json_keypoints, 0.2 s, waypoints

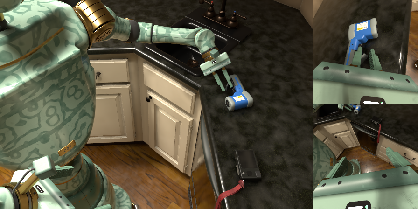R 404 -88 316, 6 73 -68, 100 -3 6, 110. L 328 607 31, 77 -17 -62, -55 -67 -50, 22. Camera 673 -178 836, -45 49 -75, 74 67 0
{"right": {"points": [396.2, -176.0, 397.0, 339.0, -86.1, 311.8, 468.7, -90.0, 319.7]}, "left": {"points": [235.9, 627.0, 105.8, 316.5, 593.0, 21.0, 339.4, 620.8, 41.9]}}

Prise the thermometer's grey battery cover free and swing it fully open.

{"right": {"points": [396.2, -175.7, 397.0, 339.0, -85.9, 311.7, 468.7, -89.7, 319.7]}, "left": {"points": [234.9, 627.0, 106.7, 313.7, 590.5, 21.4, 337.1, 618.8, 40.9]}}
